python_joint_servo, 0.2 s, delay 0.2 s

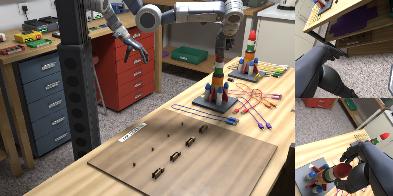R joints 2 42 -4 50 39 -92 -90, 549 -99 1019, 0 0 -100, -3 100 0, 42, tips 15 18 124, 23 75 126, 6 76 125, -10 40 66, -22 39 59. L joints 66 -41 19 93 58 -62 -113, 124 254 856, 0 0 -100, -100 0 0, 96, tips 15 12 123, 21 -106 124, 4 -106 125, -13 -107 122, -28 -104 102. Torso joints 814. Base. Camera 417 -1309 1428, -13 88 -45, 99 14 -1
right.servo_j([0.031, 0.733, -0.062, 0.869, 0.687, -1.600, -1.568])
right.gripper.move(0.042)
right.move_thumb(0.015, 0.018, 0.124)
right.move_index(0.023, 0.075, 0.126)
right.move_middle(0.006, 0.076, 0.125)
right.move_ring(-0.010, 0.040, 0.066)
right.move_little(-0.022, 0.039, 0.059)
left.servo_j([1.154, -0.720, 0.324, 1.632, 1.010, -1.082, -1.967])
left.gripper.move(0.096)
left.move_thumb(0.015, 0.012, 0.123)
left.move_index(0.021, -0.106, 0.124)
left.move_middle(0.004, -0.106, 0.125)
left.move_ring(-0.013, -0.107, 0.122)
left.move_little(-0.028, -0.104, 0.102)
torso.move(0.814)
base.move(0.000, 0.000, 0.000)

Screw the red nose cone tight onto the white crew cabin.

right.servo_j([0.029, 0.711, -0.053, 0.903, 0.679, -1.581, -1.521])
right.gripper.move(0.016)
right.move_thumb(0.015, 0.024, 0.124)
right.move_index(0.023, 0.066, 0.126)
right.move_middle(0.006, 0.067, 0.125)
right.move_little(-0.021, 0.039, 0.059)
left.servo_j([1.155, -0.719, 0.323, 1.632, 1.009, -1.082, -1.966])
